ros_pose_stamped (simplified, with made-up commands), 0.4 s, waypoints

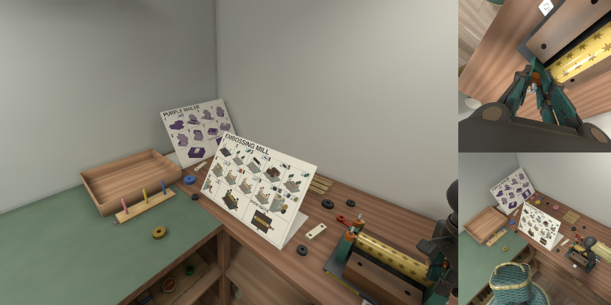R 597 -217 141, 6 -18 -98, 95 32 0, 19. Base. Camera 126 49 598, 74 48 -47, 55 -84 0
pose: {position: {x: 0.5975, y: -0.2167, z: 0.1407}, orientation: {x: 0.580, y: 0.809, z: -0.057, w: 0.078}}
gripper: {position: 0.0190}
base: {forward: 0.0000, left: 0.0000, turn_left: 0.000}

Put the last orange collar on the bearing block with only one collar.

pose: {position: {x: 0.5978, y: -0.2174, z: 0.1329}, orientation: {x: 0.579, y: 0.809, z: -0.059, w: 0.077}}
gripper: {position: 0.0101}
base: {forward: -0.0003, left: 0.0000, turn_left: 0.000}
